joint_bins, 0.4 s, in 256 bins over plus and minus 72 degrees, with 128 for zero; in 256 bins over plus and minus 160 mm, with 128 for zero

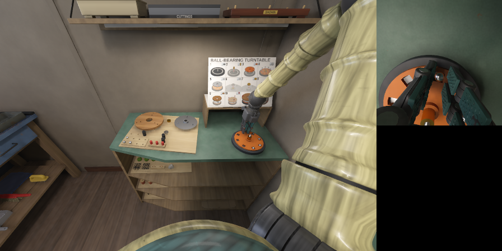R joints 156 35 -33 108 -23 -34 1, 530 -675 52, 0 1 -100, -45 -89 -1, 21. Torso joints 634. Camera 127 -41 613, 69 -36 -63, -46 -89 0

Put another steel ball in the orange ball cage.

131 123 130 131 130 125 130 48 128
